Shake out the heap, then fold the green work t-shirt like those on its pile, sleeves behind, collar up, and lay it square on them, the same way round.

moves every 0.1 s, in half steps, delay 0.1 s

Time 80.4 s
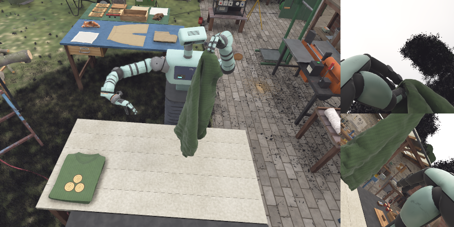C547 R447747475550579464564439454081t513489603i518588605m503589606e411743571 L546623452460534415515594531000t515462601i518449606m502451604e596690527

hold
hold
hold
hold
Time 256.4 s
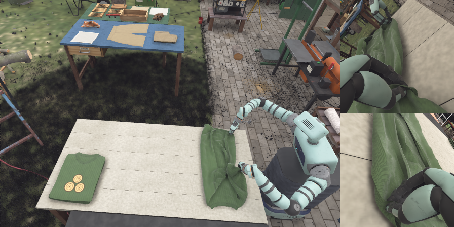C547 R638840515500600500426500433000t515537602i518546604m507546604e708810579 L633828424500600500515500401000t514459601i519452605m507454604e687808357

R503494503 L511482498
L507488498
R502496501
R502498501 L503496499
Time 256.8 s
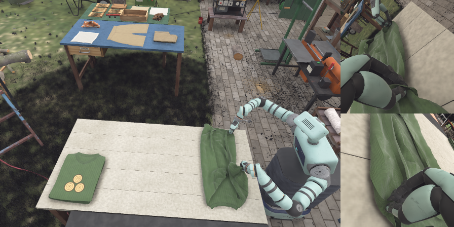C547 R638839516500600500426500433000t515537602i518546604m507546604e709810579 L635825423500600500516500401000t514459601i519452605m507454604e688806355

hold
hold
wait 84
R502496501 L509494499500498500500
R503496503 L516492497
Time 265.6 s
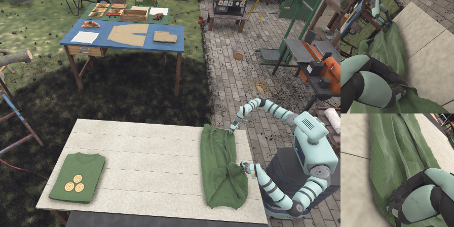C547 R638840516500600501426500433000t515537602i518546604m507546604e709810579 L635825423500600500516500401000t515459601i519452605m507454604e688806355

R502496505 L522490493
R502496505 L524490492500498500500
R502496505 L529490492
R504496506 L531490490500498500500
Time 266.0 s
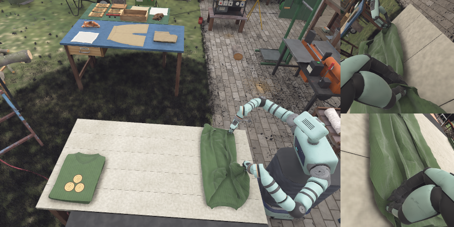C547 R638839517500600500426500433000t515537602i518546604m507546604e709810579 L639824422500600500517500401000t515459601i519452605m507454604e690805352

R504496506 L533492491501498498500
R502496507 L536492490501498498500
R502498507 L538492489500496500500
R503498508 L541494488
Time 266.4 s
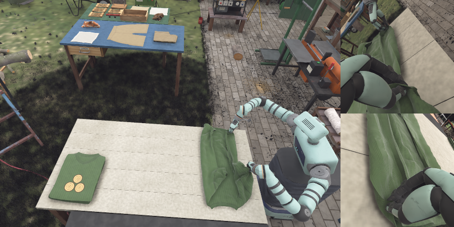C547 R638839518500600501426500433000t515537602i518546604m507546604e710810580 L645822421500600500519500402000t515459601i519452605m507454604e695803347

R503496508 L541496488500498500500
R503496508 L541496488501496498500
R502496505 L543500488501496498500
R502496505 L542500490500496500500
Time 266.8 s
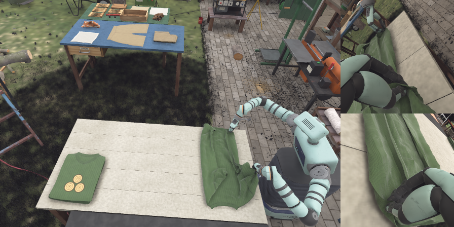C547 R638839520500600501426500433000t515537602i518546604m507546604e711809581 L654822417500600500522500402000t515459601i519452605m507454604e702801342

R503498508 L540504490498496499500
R503498508 L538508489501496498500
R502498505 L537510488501496498500
R502498505 L537510488500496500500
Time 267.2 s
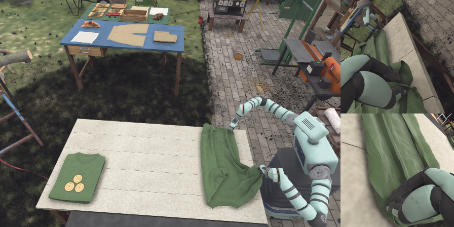C547 R638839521500600500426500433000t515537602i518546604m507546604e712809581 L663823415500600500525500403000t515459601i519452605m507454604e710798336

R502498505 L533512491500496500500
R503498503 L531512492500496500500
R503498503 L527512491
R503498503 L524510492501498498500
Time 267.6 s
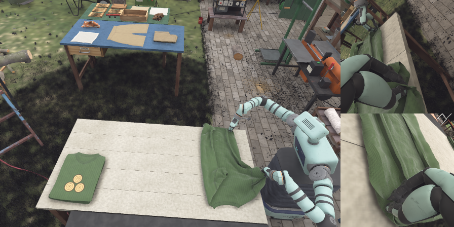C547 R638840522500600500426500433000t515537602i518546604m507546604e712809582 L669826413500600500528500404000t515459601i519452605m507454604e718795333

R503498503 L519508494
R501498503498498499500 L515506495498498499500
L510502497m497512493
R502496501500500500500
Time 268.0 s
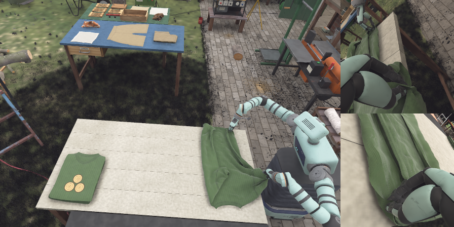C547 R639840523500600500426500433000t515537602i518546604m507546604e713809582 L674829412500600500529500404000t515458601i519451605m507454605e723792331

Li497526485
Lt504472481
hold
Li498527485
Lm500513493
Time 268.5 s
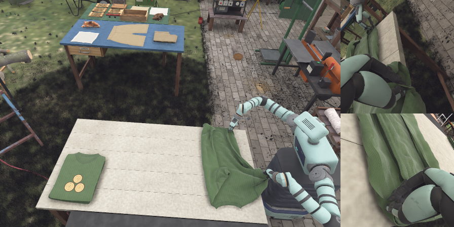C547 R638840523500600500426500433000t515537602i518546604m507546604e713809582 L674829412501600499530499404000t514458601i518451605m505454604e723791331

hold
Lt505472480
L504498500
hold
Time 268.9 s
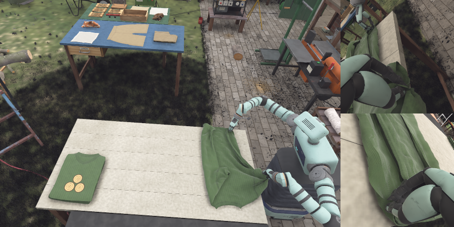C547 R638840523500600500426500433000t515537602i518546604m507546604e713809582 L674829412501600499530499404000t513458601i518451605m501455604e723791331

hold
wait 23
Lm503511494
hold
hold
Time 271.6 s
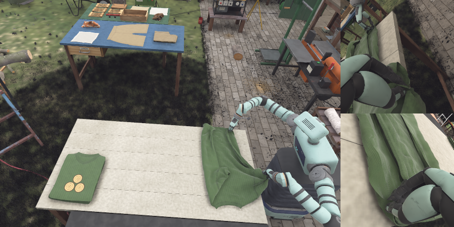C547 R638840523500600500426500433000t515537602i518546604m507546604e713809582 L674829412501600499530499404000t514458601i518451605m504455604e723791331

hold
hold
hold
hold
hold
hold
hold
hold
hold
hold
hold
hold
hold
hold
hold
hold
hold
Li497528484
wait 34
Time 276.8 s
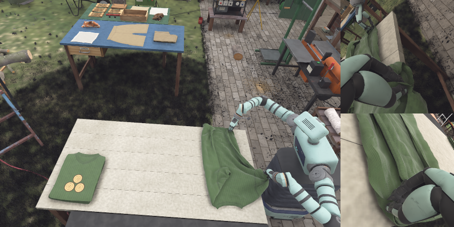C547 R638840523500600500426500433000t515537602i518546604m507546604e713809582 L674829412501600499530499404000t517458601i518450606m506457604e723791331

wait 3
L501496498
L498492499502498501500
R504498500 L496486499
L492482499500498500500
L488480498500496500500
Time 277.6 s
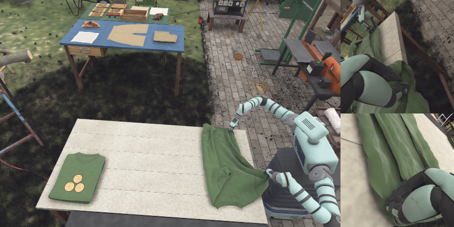C547 R639840523500600500426500433000t515537602i518546604m507546604e713809582 L673828412500600500531500405000t517458601i518451606m506458603e723791331

R504498500 L485478499
L484476498499496502500
R504496500 L481476499499496502500
R506496500 L479474499502496501500
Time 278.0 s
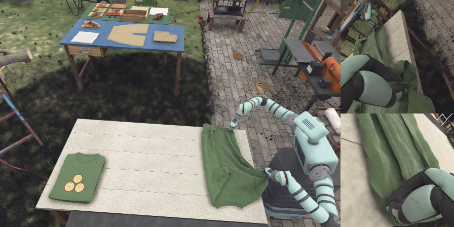C547 R639840523500600500426500433000t515537602i518546604m507546604e713809582 L669823411500600500533500406000t517458601i518451606m506459603e720792332

L477476500502496501500
R504498500499500502500 L475478499499494502500
R504498500 L472478500499492502500
R506496500 L468476501500492500500
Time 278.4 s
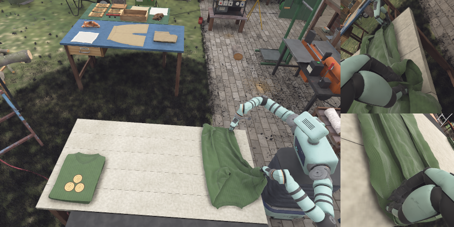C547 R640840523500600500426500433000t515537602i518546604m507546604e714809583 L664819411500600500536500407000t517458601i518451606m506459603e715794334

L466478500500492500500
R504496500 L463480501499490502500
R504496500 L459480502499490502500
L457478501500490500500
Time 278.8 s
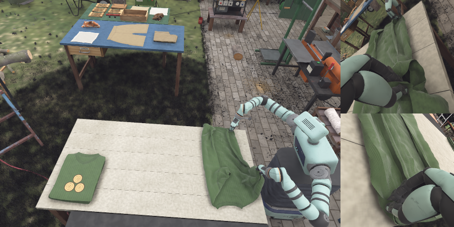C547 R640840523500600500426500433000t515537602i518546604m507546604e714809583 L655815411500600500543500410000t518458601i518451606m506459603e709795337

R506498500 L457482501500488500500
L454484502501488503500
R504496500 L454488502501490503500
R504496500 L455492500499490502500
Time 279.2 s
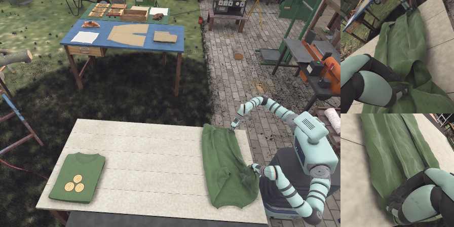C547 R641840523500600500426499433000t515537602i518546604m507546604e715809583 L644811412500600501550501414000t518458601i518451606m506459602e702796342

L455498500499488502500
R506496500 L456500503499486502500
L454506504500486500500
R504498500 L454510502500486500500
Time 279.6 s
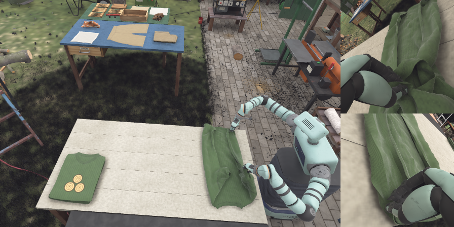C547 R642840523500600500426500433000t515537602i518546604m507546604e715809584 L635812412500600500557500418000t518458601i518451606m506459602e696797347

R504498500 L456514503499486502500
L459516502501488503500
R504498500 L461516500501488503500
L463518501499488502500
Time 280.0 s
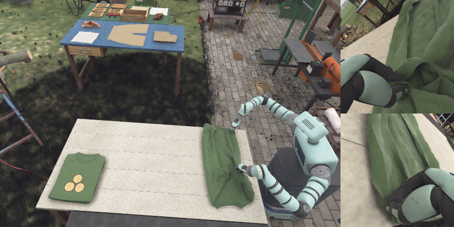C547 R642840523500600500426499433000t515537602i518546604m507546604e716809584 L623816413500600501566500425000t518458601i518451606m506459602e691799351

L467518502499488502500
L470518501499488502500
L474520501500490500500
L478522500500492500500
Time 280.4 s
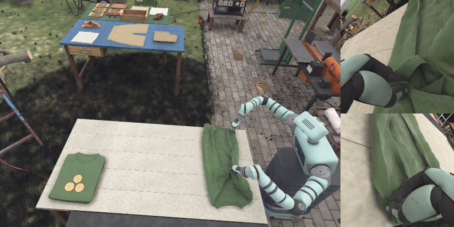C547 R642840523500600500426499433000t515537602i518546604m507546604e716809584 L616821413500600500572500431000t518458601i518451606m506459602e688801355

L480522501499492502500
R502498501 L480522501499492502500
L485522501500492500500
L487522500500494500500
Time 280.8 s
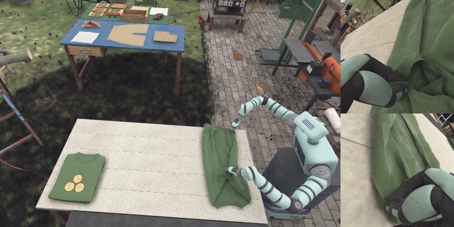C547 R642840523500600500426500433000t515537602i518546604m507546604e716809584 L611826413500600500576500435000t518458601i518451606m506459602e686804358

L489520500501494503500
L491518501
L494514500500496500500
L496510500500496500500
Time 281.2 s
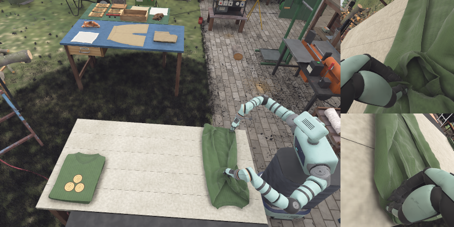C547 R642840523500600500426500433000t515537602i518546604m507546604e716809584 L608831413500600501578501438000t518458601i518451606m506459602e685807359

L498504499
hold
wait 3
L499498504
L495500507
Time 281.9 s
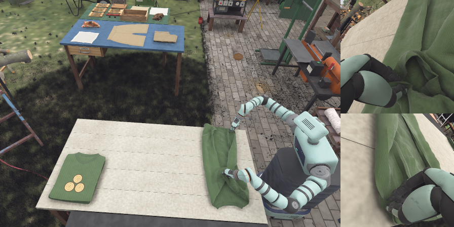C547 R642840523500600500426500433000t515537602i518546604m507546604e716809584 L607833413499600501579501439000t518458601i518451606m506459602e685807359

L493502508
L490504509
L489504511498498499500
L491504512
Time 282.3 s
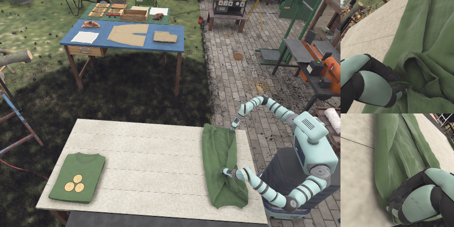C547 R642840523500600500426500433000t515537602i518546604m507546604e716809584 L605834415500600501579501439000t518458601i518451606m506459602e683808362

L492502510
L495500509m498507496
hold
L500498500
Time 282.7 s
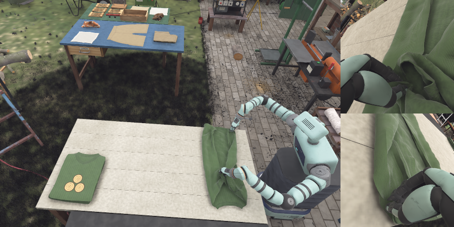C547 R642840523500600500426499433000t515537602i518546604m507546604e716809584 L603835417500600500580500439000t518458601i518451606m506460602e681808365

Lt501471479
L503496499
Lm500505497
Li498529484
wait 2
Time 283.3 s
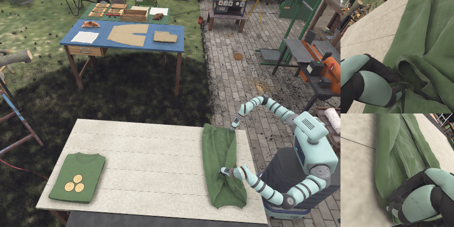C547 R642840523500600500426499433000t515537602i518546604m507546604e716809584 L603835417500600500580500439000t518458601i518451606m504462601e681808365

Rt504532479
Rt503529482i498478488m497489494 Lt500475483i498526486m500503497
Rt500514493i499489495m497495497 Lt498489494i499516493m499497500
Rt498497501i499501500m497502500 L503496499500502500500t496509502i500501499m499489504
Rt498492502i500504501m498504501 Lt495511503m499490504
R503496499t498487502i499507501m498508502 Lt494519503i498494499m499484504
